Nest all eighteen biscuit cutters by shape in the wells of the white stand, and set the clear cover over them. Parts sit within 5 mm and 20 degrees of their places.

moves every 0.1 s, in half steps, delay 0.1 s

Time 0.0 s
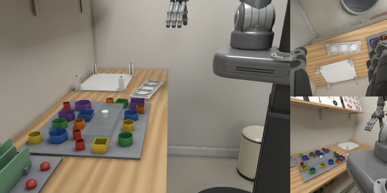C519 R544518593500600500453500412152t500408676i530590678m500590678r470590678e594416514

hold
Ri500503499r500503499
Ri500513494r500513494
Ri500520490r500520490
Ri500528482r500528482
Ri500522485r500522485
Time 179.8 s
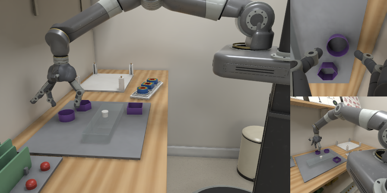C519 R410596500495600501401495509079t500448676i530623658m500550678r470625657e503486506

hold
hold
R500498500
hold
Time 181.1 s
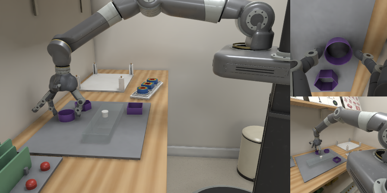C519 R410605500495600501401495509079t500448676i530623658m500550678r470625657e502492506

hold
hold
Rt500505500i500501499m500495500
hold
Rt500505500m500495500
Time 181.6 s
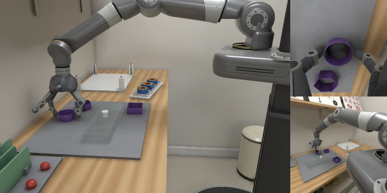C519 R410605500495600501401495509074t500450676i530623659m500547678r470625657e502492506

Rt500505500i500502498m500495500
Rt500505500m500495500
Rt500505500m500495500
Rt500501500m500499500
Rt500503500i500500499m500494499r500496503
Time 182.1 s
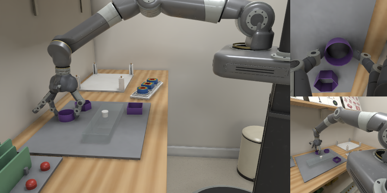C519 R410605500495600501401495509066t500454676i530622659m500544678r470625657e502492506

R500490500i500497502r500493506
R500474500i500496503r500493506
R503452502t500504499i500498501r500492506
R507432507500498500500i500501499r500492506
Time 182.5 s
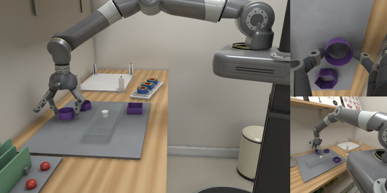C519 R410600500495600501401495509065t500454676i530613666m500542678r470617663e503488506

R525434523498496499500i500502498
R553456548498496499500r500494504e536430551
R571478567500494500500e542432565
R576490574500494500500
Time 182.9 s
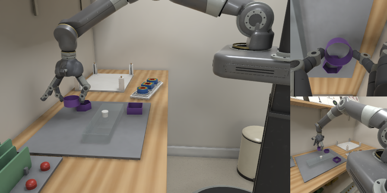C519 R418590508494600501400494506065t500455676i530610669m500543678r470611668e508477512

R577496573498494499500
R578500571499492497500
R577500573499492497500
R577500573499494497500
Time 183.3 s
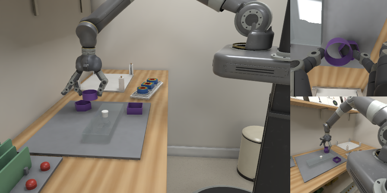C519 R437589526494600500400494500064t500455676i530610669m500543678r470609669e521462527

R577500573499494497500
R577500573501494498500
R577500573500494500500
R578500571498494499500
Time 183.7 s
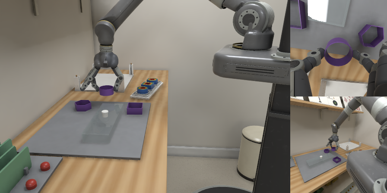C519 R454589542494600500400494495064t500455676i530610669m500543678r470609669e532455537

R577500573499494497500e555484544
R575500572501492498500
R575500572500492500500
R577500573499494497500
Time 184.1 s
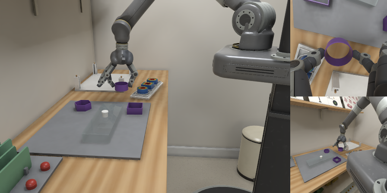C519 R471589557494600500401494489064t500455676i530610669m500543678r470609669e545451546

R577500573499494497500
R576502570500494500500
R570504566500494500500
R561506557501496498500
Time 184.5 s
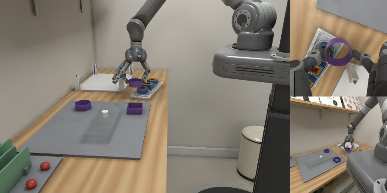C519 R488590573494600499401494484064t500455676i530610669m500543678r470609669e556449552

R543512541501496498500
R525518523
R512518510
hold
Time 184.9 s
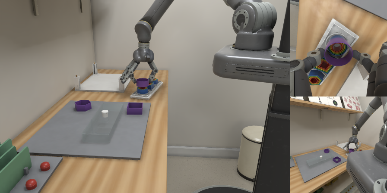C519 R494593579495600499402495482064t500455676i530610669m500543678r470609669e560450555

hold
hold
hold
R500508500
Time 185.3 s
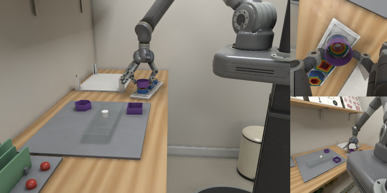C519 R494593579495600499402495482064t500455676i530610669m500543678r470609669e559451556

R498514499501500503500
R498518499
R500518500
R500522500
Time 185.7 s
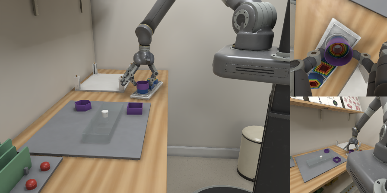C519 R494597579494600500402494482064t500455676i530610669m500543678r470609669e558453557

R500526500
R500526500
R500522500
R501518498e498514511
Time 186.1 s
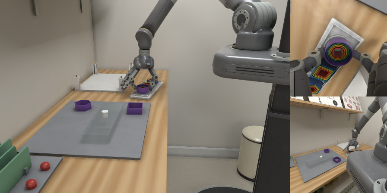C519 R494602579494600500402494482064t500455676i530610669m500543678r470609669e556456558

R501512498e499510509
hold
hold
hold
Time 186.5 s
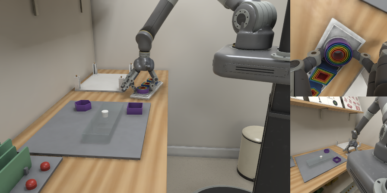C519 R494604579494600500402494482064t500455676i530610669m500543678r470609669e556457559

R500500500t500502500i500503498m500497500
Rt500501500i500501500m500499500
Rt500498500m500502500
Rt500497500m500503500
Rt500495500i500499501m500504500
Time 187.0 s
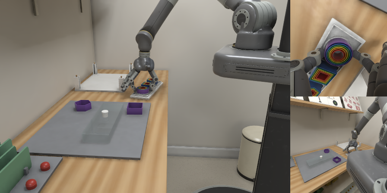C519 R494604579494600500402494482067t500454676i530610669m500544678r470609669e556457559

Rt500493500i500504498m500506500r500504497
Rt500495500i500509493r500510493
Rr500512491
Ri500509492r500511492
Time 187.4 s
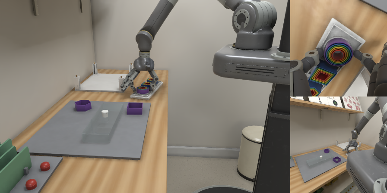C519 R494604579494600500402494482078t500448676i530614666m500550678r470615665e556457559

Ri500509492r500507494
R500490500i500509492
R500474500r500501499
R500462496500506500500r500505496
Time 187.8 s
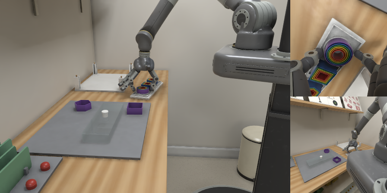C519 R494603579494600500402494482079t500448676i530618663m500550678r470621661e557455558

R500458486500520500500i500506494r500505496
R497464475500530500500
R495476463498536499500
R495486456498538499500
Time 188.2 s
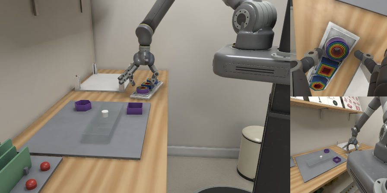C519 R493594575494600501400494499079t500448676i530619662m500550678r470624657e557448552

R494492454500536500500
R495494452500536500500
R495496452500536500500
R496498455500536500500
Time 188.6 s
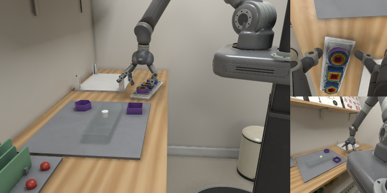C519 R492593565494600502404494528079t500448676i530619662m500550678r470623658e551443543

R497500453498536499500
R495500452498536499500
R495500452500536500500
R494500454500536500500
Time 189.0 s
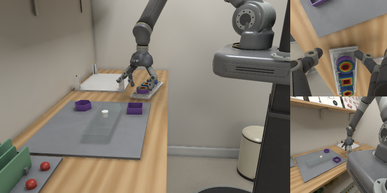C519 R491593554495600503416494554079t500448676i530619662m500550678r470623658e546440534

R495500452500536500500
R494500454500536500500
R495500452500536500500
R495498452500538500500
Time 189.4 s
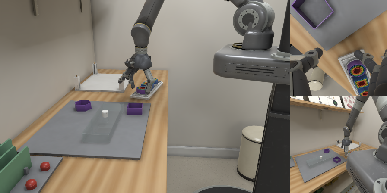C519 R490593544496600504434494575079t500448676i530619662m500550678r470623658e541438525

R494498454500536500500
R494500454498536499500e485496464
R495502452498536499500e486498465
R495502452500536500500e485498460
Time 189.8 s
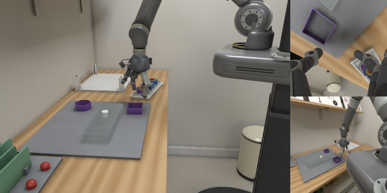C519 R489593535498600505455495589079t500448676i530619662m500550678r470623658e538437518

R494502454500536500500
R494504454500536500500
R496506455500536500500
R497510460500534500500
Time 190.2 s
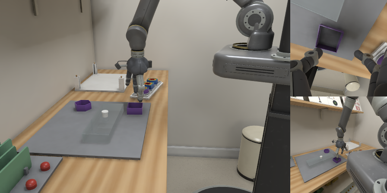C519 R488593523499600505486495599079t500448676i530619662m500550678r470623658e534437507

R498518470500530500500
R498518485500520500500
R500510496500508500500
hold
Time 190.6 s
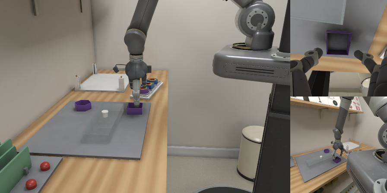C519 R487597518501600505505495600079t500448676i530619662m500550678r470623658e530439502

hold
hold
R500512500
R500522500
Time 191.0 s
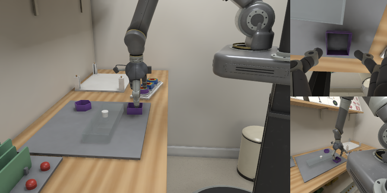C519 R487597518500600505505495600079t500448676i530619662m500550678r470623658e530440503

R500530500
R500530500
R500526500
R500518500
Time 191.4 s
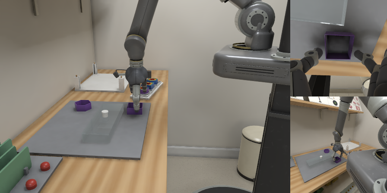C519 R488603518501600505505495600079t500448676i530619662m500550678r470623658e525444503

hold
R500502500
hold
hold
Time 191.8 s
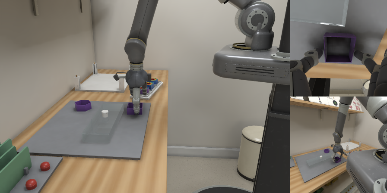C519 R487605518500600505505495600079t500448676i530619662m500550678r470623658e525445503

Rt500505500m500495500
hold
Rt500505500m500495500
Rt500505500m500495500
Rt500505500m500495500
Rt500505500m500495500
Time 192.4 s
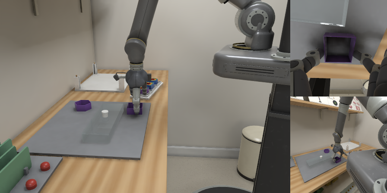C519 R487605518500600505505495600067t500454676i530619662m500544678r470623658e525445503

Rt500502500m500497500r500501499
Rt500503500i500502498m500495499r500498502
R500492500i500499500r500495504
R500476500i500499501m500493499r500495504
R501456503500498500500t500504499i500499500m500494499r500496503
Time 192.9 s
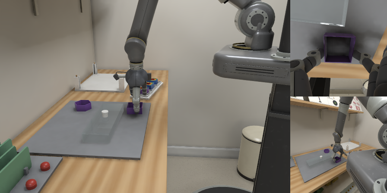C519 R487603518500600505505495600066t500454676i530615666m500543678r470617664e526443503

R501438506500496500500
R505438522500486500500r500501499
R510456551500474500500t500504500i500495503
R513476577498468499500i500493505
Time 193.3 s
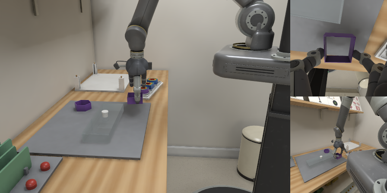C519 R488591521499600506497494600066t500454676i530615664m500543678r470612667e533436503

R514490587498466499500
R516496586501464498500
R517498585501466498500e526508567
R515500585500466500500e529510570
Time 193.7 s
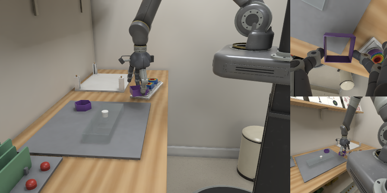C519 R492589542499600505467494594066t500454676i530608669m500543678r470612668e541436520

R516500586500466500500
R516500583500466500500
R516500583500466500500
R515500585500466500500
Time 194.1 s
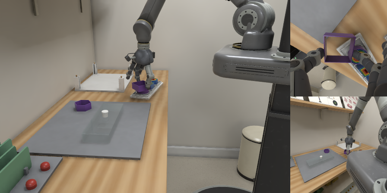C519 R495589561497600504443495582066t500454676i530608669m500543678r470612668e548439534

R515500585500466500500
R515500585500466500500
R516500586500466500500
R516500586500466500500
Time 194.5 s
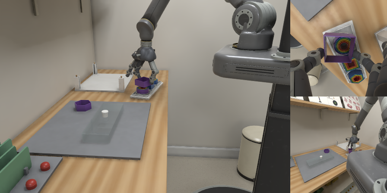C519 R498589580496600503424495564066t500454676i530608670m500543678r470612668e555443546

R515500585502464501500
R513504580502466501500
R513508572500470500500
R511514557500476500500
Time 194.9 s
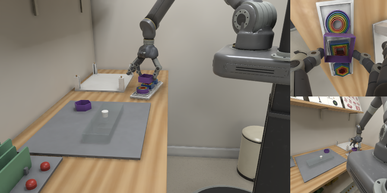C519 R502590597496600502410495543066t500454676i530608670m500543678r470612668e561450556

R506518535502482501500
R503516514502490501500
hold
R500502500
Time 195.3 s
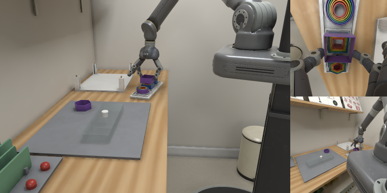C519 R502593602495600502406495534066t500454676i530608670m500543678r470612668e562454560

hold
hold
R500506500497498501500
R499512502494498501500
R501516503
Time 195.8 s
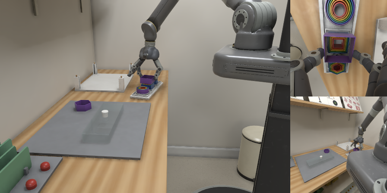C519 R502594602495600501406495534066t500454676i530608670m500543678r470612668e563455561

R499518502
R501524498
R500526500
R500526500
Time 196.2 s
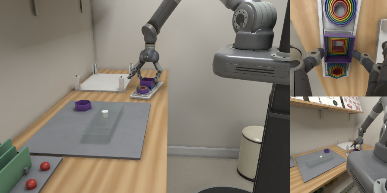C519 R502598602494600500406495534066t500454676i530608670m500543678r470612668e562458562

R500524500
R500516500
R500510500
hold
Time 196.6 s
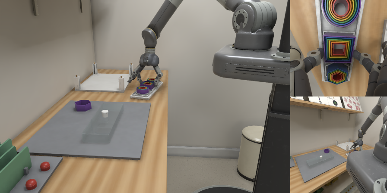C519 R502603602494600500406495534066t500454676i530608670m500543678r470612668e560461564

hold
hold
Rt500502500m500497500r500502499
Rt500501500m500499500r500501500
Rt500498500m500501500
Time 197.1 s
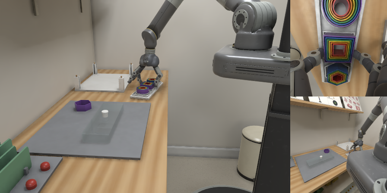C519 R502604602494600500406495534066t500454676i530608670m500544678r470612668e560461564

Rt500497500m500503500
Rt500496500m500504500
Rt500494500i500505497m500506500r500504497
Ri500510493m500504500r500508494
Rt500497500i500512491r500510492
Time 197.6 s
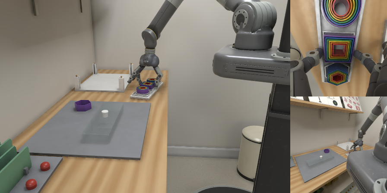C519 R502604602494600500406495534078t500449676i530612667m500550678r470614666e560461564

Ri500511492m500501500r500509492
Ri500508494r500505495
R500490500i500505496r500505496
R500474500e514486497
